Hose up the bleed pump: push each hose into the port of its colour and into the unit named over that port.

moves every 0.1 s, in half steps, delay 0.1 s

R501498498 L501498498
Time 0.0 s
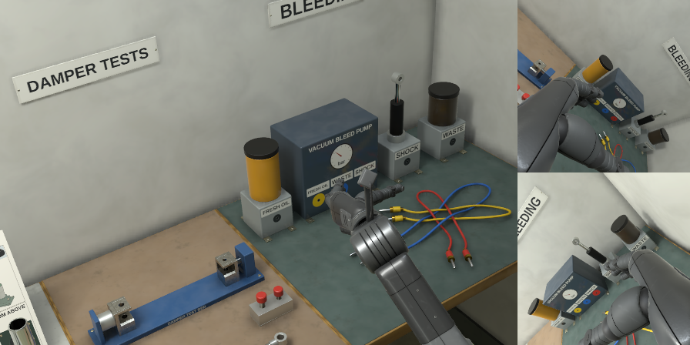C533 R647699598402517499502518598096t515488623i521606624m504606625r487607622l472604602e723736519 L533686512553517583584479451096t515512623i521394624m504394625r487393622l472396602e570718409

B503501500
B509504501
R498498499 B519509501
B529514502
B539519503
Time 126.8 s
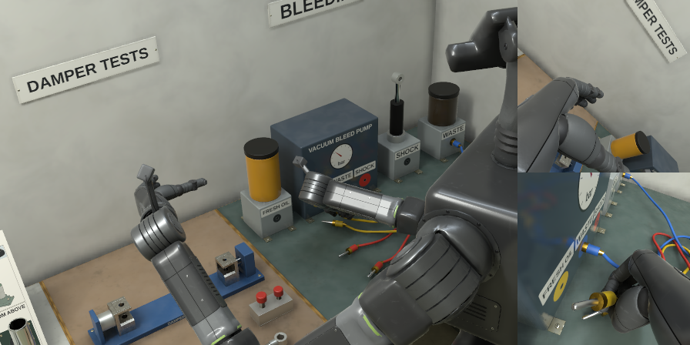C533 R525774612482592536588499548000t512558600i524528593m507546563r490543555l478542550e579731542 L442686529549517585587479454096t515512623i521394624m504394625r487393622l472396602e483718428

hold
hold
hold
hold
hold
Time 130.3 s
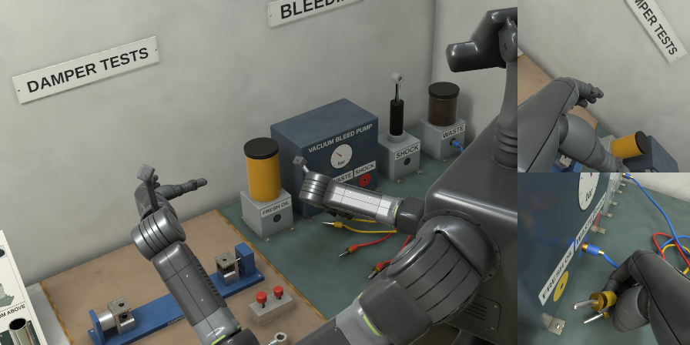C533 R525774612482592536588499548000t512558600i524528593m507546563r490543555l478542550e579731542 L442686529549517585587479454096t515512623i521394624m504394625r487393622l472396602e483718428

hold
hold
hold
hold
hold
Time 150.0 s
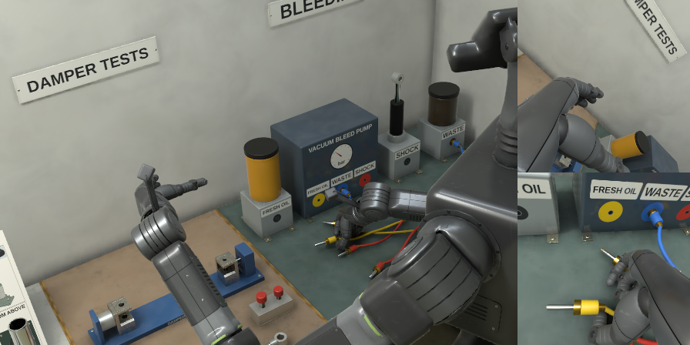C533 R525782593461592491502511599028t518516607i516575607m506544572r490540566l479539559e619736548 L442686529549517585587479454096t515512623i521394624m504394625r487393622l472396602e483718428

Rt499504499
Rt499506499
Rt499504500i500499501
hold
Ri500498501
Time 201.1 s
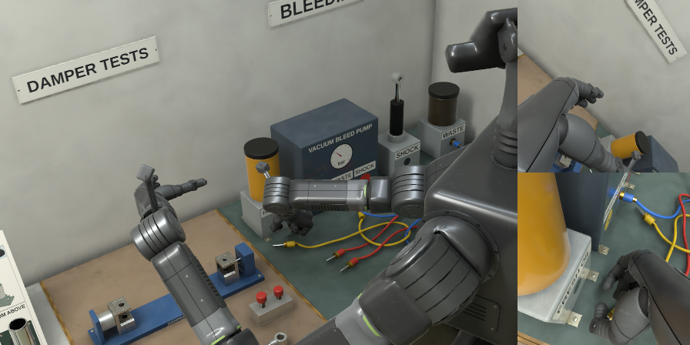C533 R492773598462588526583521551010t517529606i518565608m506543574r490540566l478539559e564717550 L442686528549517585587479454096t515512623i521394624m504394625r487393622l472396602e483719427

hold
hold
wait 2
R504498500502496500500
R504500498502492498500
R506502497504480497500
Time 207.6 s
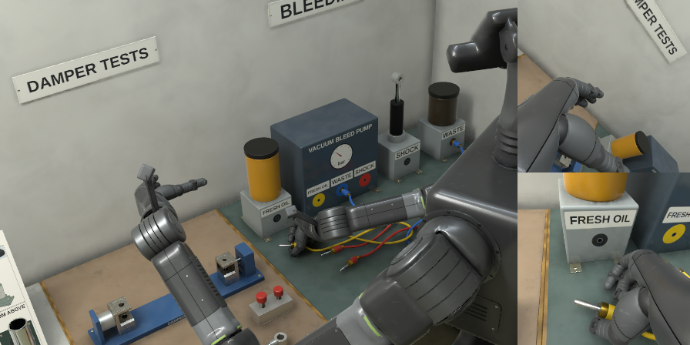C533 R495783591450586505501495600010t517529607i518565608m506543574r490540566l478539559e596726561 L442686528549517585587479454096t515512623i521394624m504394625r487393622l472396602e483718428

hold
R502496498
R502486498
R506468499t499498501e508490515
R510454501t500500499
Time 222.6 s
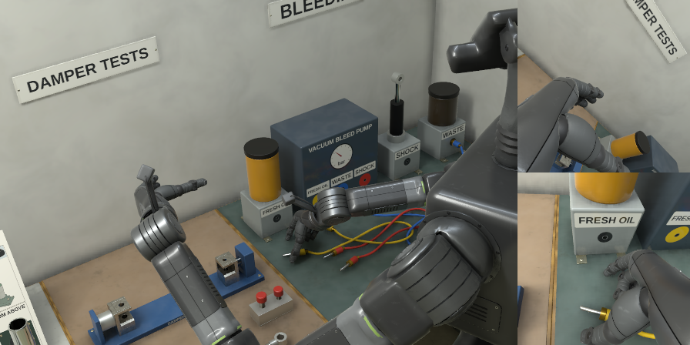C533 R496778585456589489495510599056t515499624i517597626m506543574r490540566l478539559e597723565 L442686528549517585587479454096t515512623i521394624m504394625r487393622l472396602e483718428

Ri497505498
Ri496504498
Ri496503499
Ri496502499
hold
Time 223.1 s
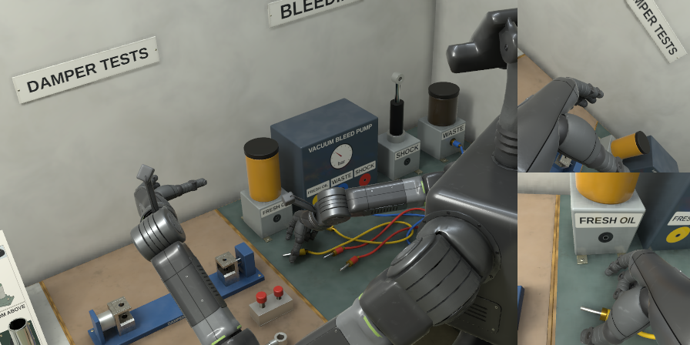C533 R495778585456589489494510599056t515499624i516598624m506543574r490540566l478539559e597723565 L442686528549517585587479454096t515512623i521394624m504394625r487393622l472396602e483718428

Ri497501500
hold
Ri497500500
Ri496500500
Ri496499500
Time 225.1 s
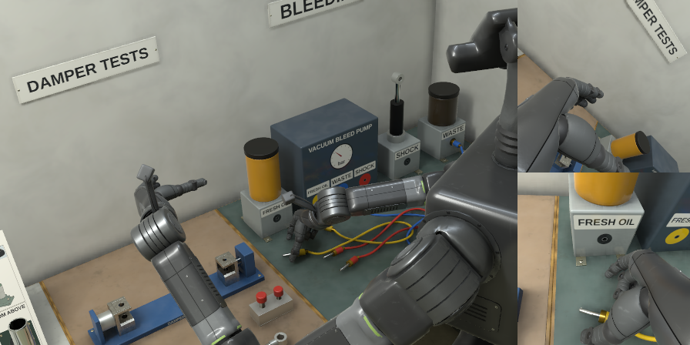C533 R496778586456589489494509599055t515499624i514595625m506543574r490540566l478539559e597723565 L442686528549517585587479454096t515512623i521394624m504394625r487393622l472396602e483718428

hold
Ri499499500
hold
hold
Ri499499499
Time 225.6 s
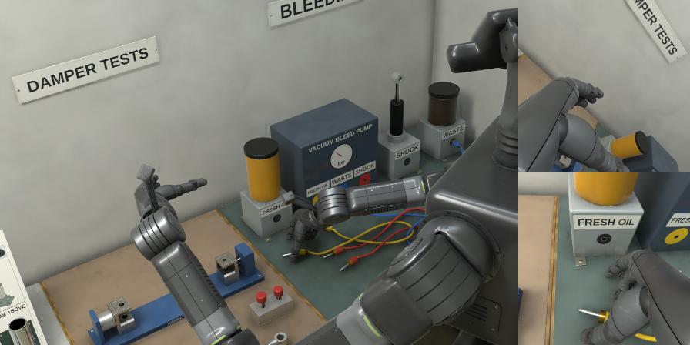C533 R496778586456589489495509599055t515499624i515594626m506543574r490540566l478539559e597723565 L442686528549517585587479454096t515512623i521394624m504394625r487393622l472396602e483718428

hold
hold
hold
hold
hold
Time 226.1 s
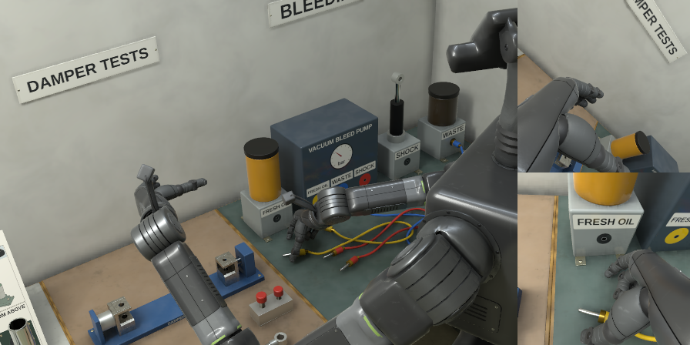C533 R496778586456589489495509599055t515499624i515595625m506543574r490540566l478539559e597723565 L442686528549517585587479454096t515512623i521394624m504394625r487393622l472396602e483718428

hold
Ri498499501
hold
hold
hold
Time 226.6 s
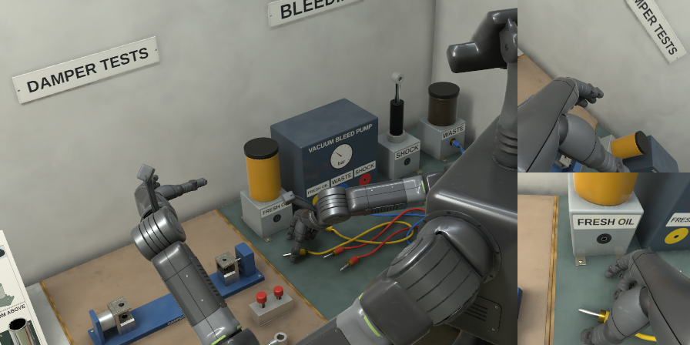C533 R496778586456589489495509599055t515499624i515595626m506543574r490540566l478539559e597723565 L442686528549517585587479454096t515512623i521394624m504394625r487393622l472396602e483718428

hold
hold
hold
hold
Ri499499499
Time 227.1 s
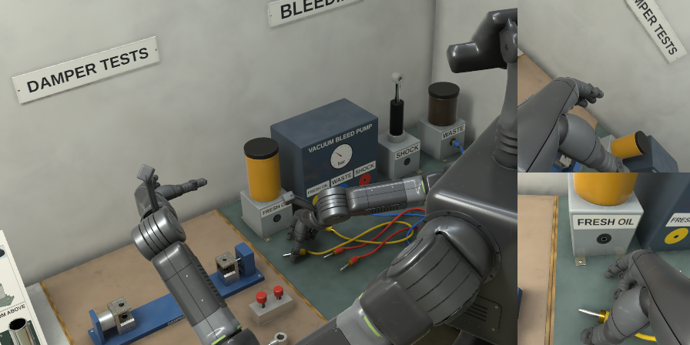C533 R496778586456589489495509599055t515499624i515594626m506543574r490540566l478539559e597723565 L442686528549517585587479454096t515512623i521394624m504394625r487393622l472396602e483718428

hold
hold
Ri498499500
hold
hold
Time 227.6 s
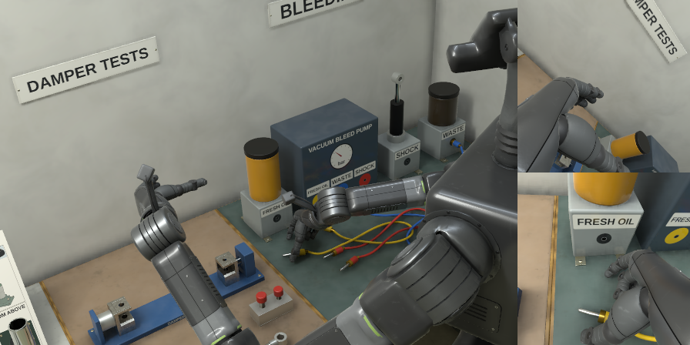C533 R496778586456589489495509599055t515499624i515595625m506543574r490540566l478539559e597723565 L442686528549517585587479454096t515512623i521394624m504394625r487393622l472396602e483718428

hold
hold
hold
hold
hold
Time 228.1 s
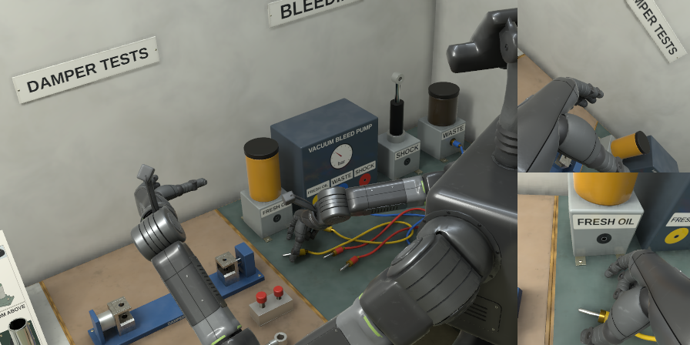C533 R496778586456589489495509599055t515499624i515595625m506543574r490540566l478539559e597723565 L442686528549517585587479454096t515512623i521394624m504394625r487393622l472396602e483718428

hold
Ri498499501
hold
hold
Ri498499500
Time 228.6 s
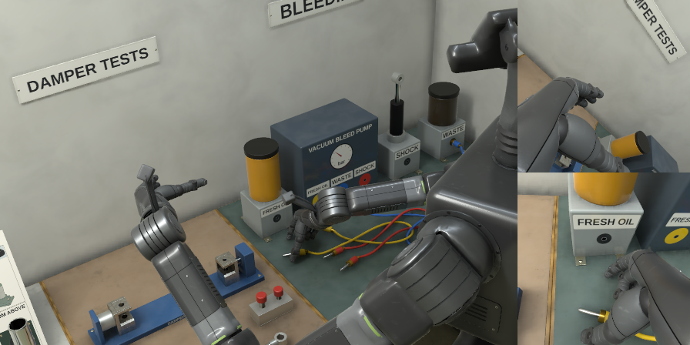C533 R496778586456589489495509599055t515499624i515594626m506543574r490540566l478539559e597723565 L442686528549517585587479454096t515512623i521394624m504394625r487393622l472396602e483718428

hold
hold
hold
hold
hold
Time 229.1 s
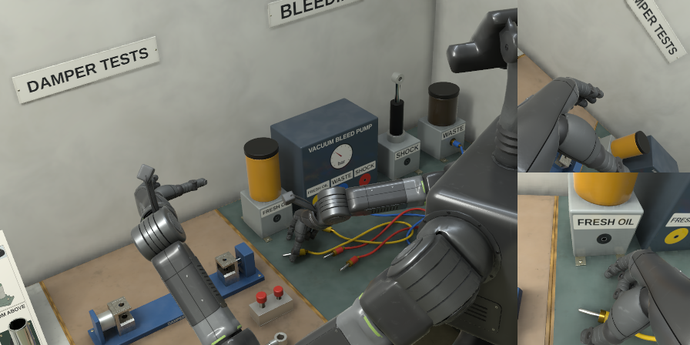C533 R496778586456589489495509599055t515499624i515594626m506543574r490540566l478539559e597723565 L442686528549517585587479454096t515512623i521394624m504394625r487393622l472396602e483718428

Ri499499499
hold
hold
hold
Ri498499500
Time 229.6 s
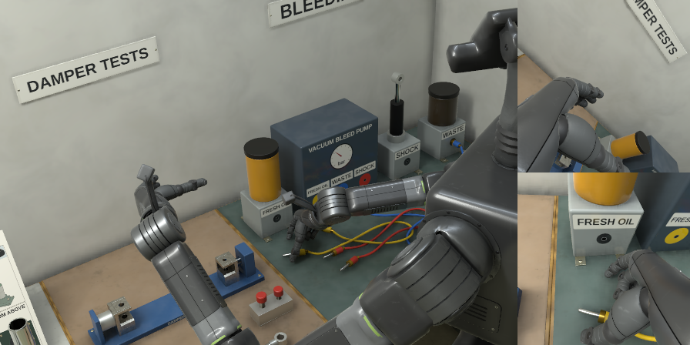C533 R496778586456589489495509599055t515499624i515595625m506543574r490540566l478539559e597723565 L442686528549517585587479454096t515512623i521394624m504394625r487393622l472396602e483718428

hold
hold
hold
hold
hold
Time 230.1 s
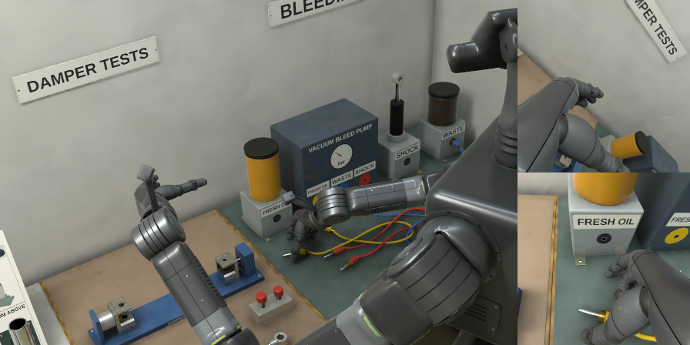C533 R496778586456589489495509599055t515499624i515595625m506543574r490540566l478539559e597723565 L442686528549517585587479454096t515512623i521394624m504394625r487393622l472396602e483718428

hold
hold
Ri498499501
hold
hold
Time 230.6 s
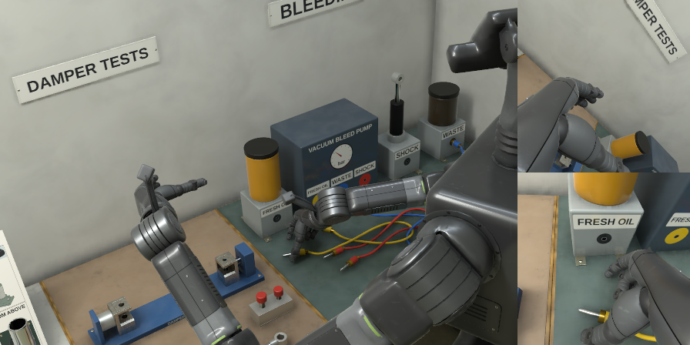C533 R496778586456589489495509599055t515499624i515595626m506543574r490540566l478539559e597723565 L442686528549517585587479454096t515512623i521394624m504394625r487393622l472396602e483718428

hold
Ri498499500
hold
hold
Ri498499499
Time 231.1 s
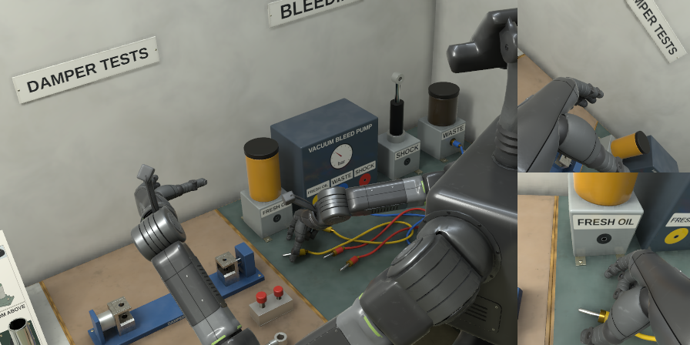C533 R496778586456589489495509599055t515499624i515594626m506543574r490540566l478539559e597723565 L442686528549517585587479454096t515512623i521394624m504394625r487393622l472396602e483718428

hold
hold
hold
hold
hold
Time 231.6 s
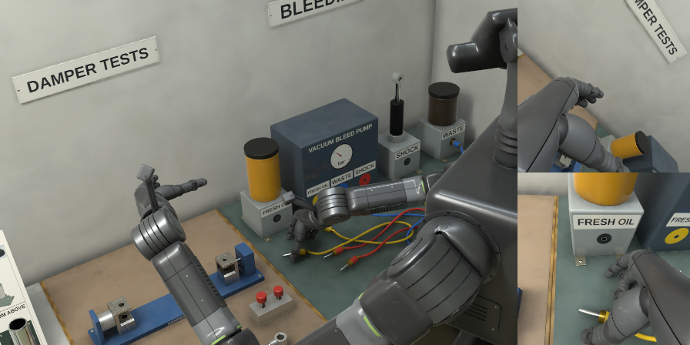C533 R496778586456589489495509599055t515499624i515595625m506543574r490540566l478539559e597723565 L442686528549517585587479454096t515512623i521394624m504394625r487393622l472396602e483718428

hold
hold
hold
hold
hold
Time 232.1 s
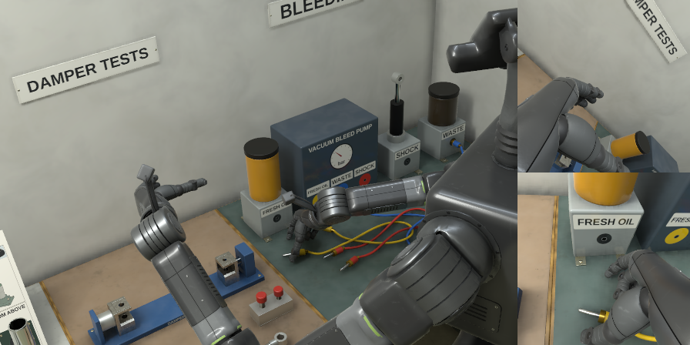C533 R496778586456589489495509599055t515499624i515595625m506543574r490540566l478539559e597723565 L442686528549517585587479454096t515512623i521394624m504394625r487393622l472396602e483718428

hold
Ri499499501
hold
hold
hold
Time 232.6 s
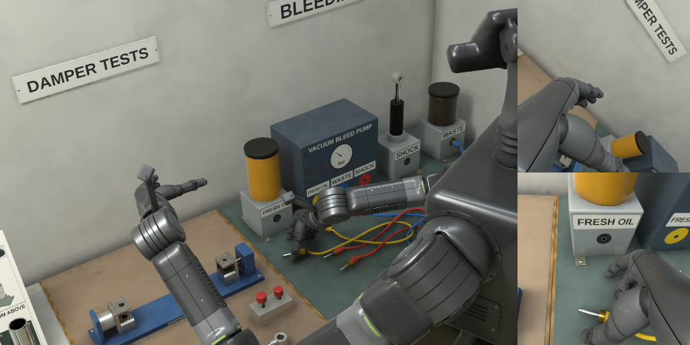C533 R496778586456589489495509599055t515499624i515594626m506543574r490540566l478539559e597723565 L442686528549517585587479454096t515512623i521394624m504394625r487393622l472396602e483718428

hold
hold
hold
Ri498499499
hold
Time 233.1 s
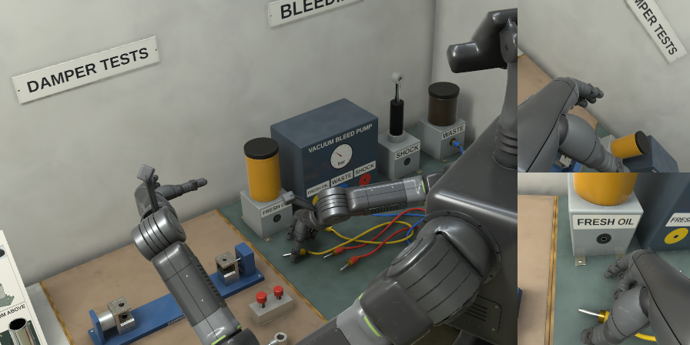C533 R496778586456589489495509599055t515499624i515594626m506543574r490540566l478539559e597723565 L442686528549517585587479454096t515512623i521394624m504394625r487393622l472396602e483718428

hold
hold
R509506495498500500500t500504500i499494499
R513506492502498500500t500507497i500489490
R518506488504498500500t500510491i500485484
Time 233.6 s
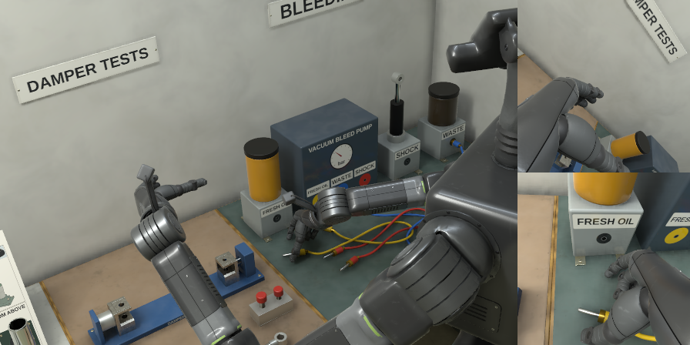C533 R497778586457589490494509599048t515503624i515589623m506543574r490540566l478539559e598723565 L442686529549517585587479454096t515512623i521394624m504394625r487393622l472396602e483719428

R518502486504496502500t500513483i501488485
R518498488506496503500i502490492e520498504
R518498488506496503500t501510491i502489498
R515502490506498503500t501510497i501495500
R513504490506498503500t501510499i500495500
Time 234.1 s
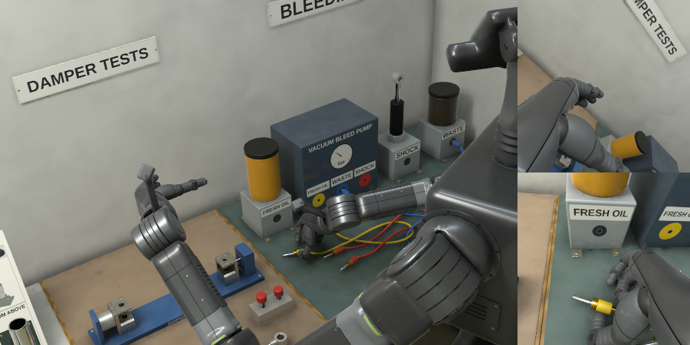C533 R500779583455589492491504600021t516520607i517570608m506543574r490540566l478539559e603724565 L442686529549517585587479454096t515512623i521394624m504394625r487393622l472396602e483718428

R509504493508496503500t500503499i501494498m500500499r500500499
R507502495508496503500t500496500i500498500m500501500r500499500
R504504497506496501500t500499500m500500501r500499500
R502504498506498501500t500502499i500497499m500500501r500500499
R500506500t501513496i502488495m500500498r500501498l501501498
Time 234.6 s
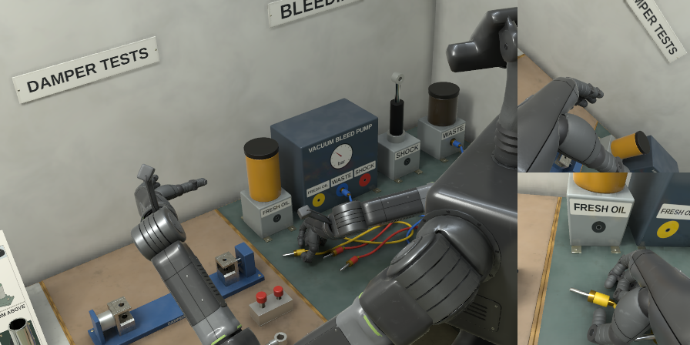C533 R502781582454589496489498599016t517524606i517567608m506543574r490540566l478539559e605725564 L442686529549517585587479454096t515512623i521394624m504394625r487393622l472396602e483718428

R500506500t501503500i500501500m500501500r500501500l501500501
R502506500m500500501r500500501
R502506498t500496502
R502506498
R502506498
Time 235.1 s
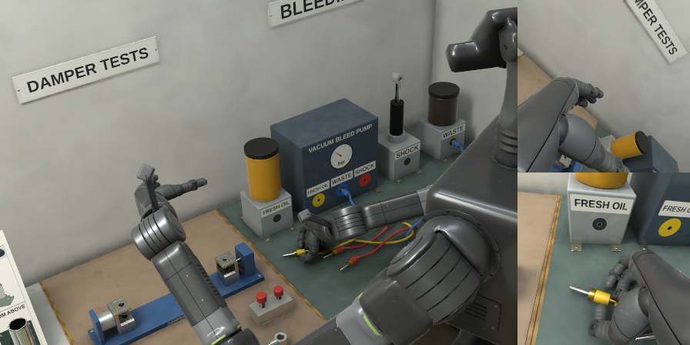C533 R501782582454589497489498599014t517527607i517568607m506543575r490540566l479539560e604726563 L442686529549517585587479454096t515512623i521394624m504394625r487393622l472396602e483718428

R502506500
R500506498
R500506498
R500508498
hold
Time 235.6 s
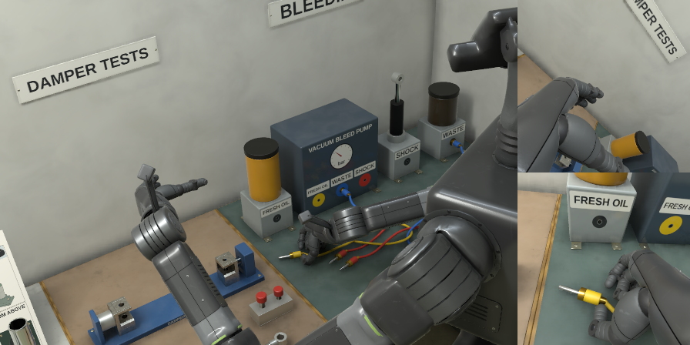C533 R502783582454589497488498599013t517527605i517568608m506543575r490540566l479539560e604726563 L442686528549517585587479454096t515512623i521394624m504394625r487393622l472396602e483718428

hold
hold
Rt500498502
hold
hold
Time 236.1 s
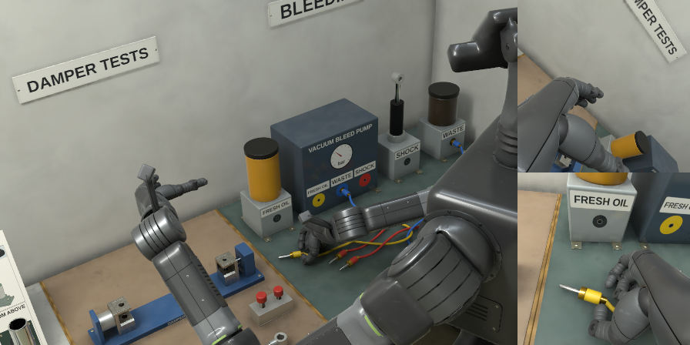C533 R502783582454589496488498599013t517527605i517568607m506543575r490540566l479539560e604726563 L442686528549517585587479454096t515512623i521394624m504394625r487393622l472396602e483718428

Rt500498503
Rt499498503
hold
hold
Rt499497503
